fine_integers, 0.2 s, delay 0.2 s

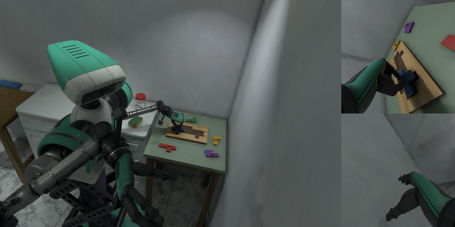R 405 -414 651, 97 -11 -23, -9 -99 8, 96, tips 15 -12 123, 21 106 124, 4 106 125, -13 107 122, -28 104 102. L 347 526 64, 8 39 -92, -100 5 -7, 3, tips 15 -33 124, 16 -57 126, 6 -45 63, -10 -42 56, -22 -42 51. Base. Camera 431 -704 1097, -9 79 -61, 98 18 8
40514,-41385,65071,23732,-304,18668,9600,1495,-1195,12309,2112,10564,12424,395,10618,12530,-1255,10668,12163,-2814,10436,10223,34688,52555,6381,-19302,20036,3308,273,1519,-3301,12402,1592,-5653,12568,640,-4495,6299,-1034,-4228,5618,-2190,-4161,5137,0,0,0

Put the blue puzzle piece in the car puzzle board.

40537,-41367,65074,23731,-302,18666,9600,1493,-1193,12310,2112,10562,12425,394,10616,12531,-1256,10666,12164,-2814,10435,10224,34654,52578,5709,-19343,20154,3215,0,1597,-4416,12110,1807,-4548,12218,633,-4433,6345,-1008,-4215,5625,-2135,-4111,5166,5,0,-3
